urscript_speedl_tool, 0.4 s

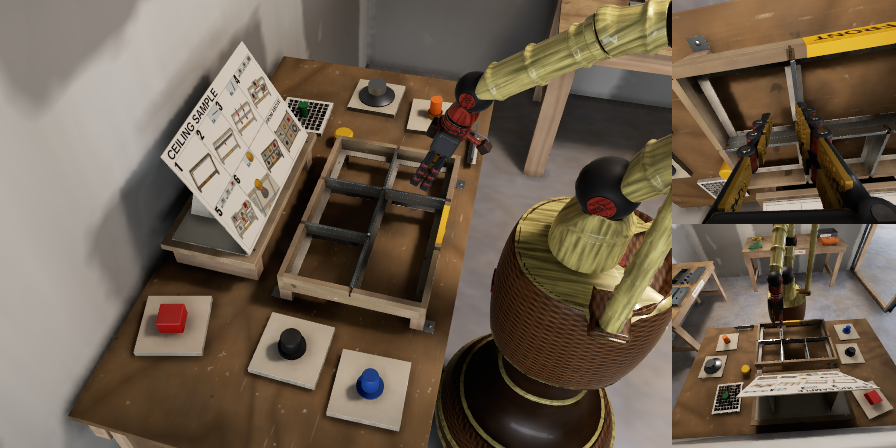R 186 1025 1054, -28 95 12, -39 0 -92, 30. Base. Camera 1978, -2 75 66, 100 2 0

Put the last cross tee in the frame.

speedl(in_tool([0.026, -0.126, -0.016, 0.20, 0.02, 0.66]), a=5)
rq_move(197)
set_base([0.000, 0.000, 0.000])
